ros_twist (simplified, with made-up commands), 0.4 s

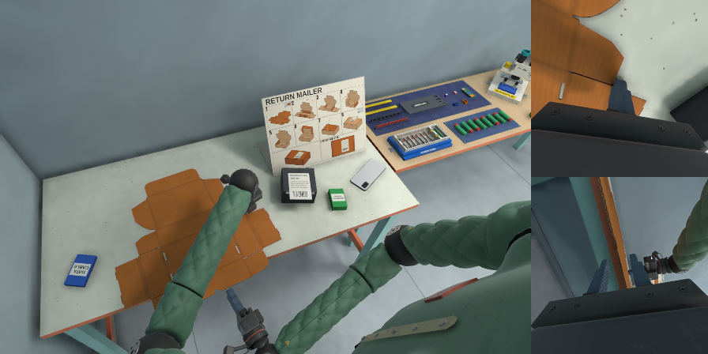R 493 135 2, 100 -1 0, 0 0 100, 36. L 721 -56 14, 14 -10 -98, 5 -99 11, 0. Base. Camera 175 268 1007, 50 -37 -78, -55 -83 4

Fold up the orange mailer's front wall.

right_twist: {linear: {x: 0.091, y: -0.057, z: 0.000}, angular: {x: -0.01, y: 0.01, z: 0.24}}
right_gripper: {position: 0.000}
left_twist: {linear: {x: 0.016, y: 0.030, z: 0.110}, angular: {x: -0.38, y: 0.09, z: -0.13}}
left_gripper: {position: 0.040}
cmd_vel: {linear: {x: 0.000, y: 0.000}, angular: {z: 0.000}}
